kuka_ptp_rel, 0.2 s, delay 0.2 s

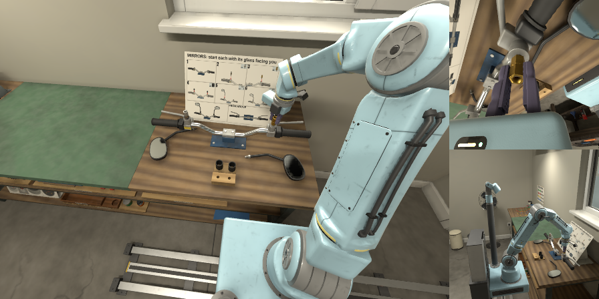R joints 13 25 26 109 -29 57 -131, 521 54 157, 0 1 -100, -70 -71 -1, 17. Torso joints 490. Base. Camera 12 193 648, 58 7 -81, 12 -99 0

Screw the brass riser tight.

PTP_REL {A1 -4.47, A2 -0.73, A3 -5.29, A4 0.16, A5 3.10, A6 -0.69, A7 21.23}
GRIP(0.0)
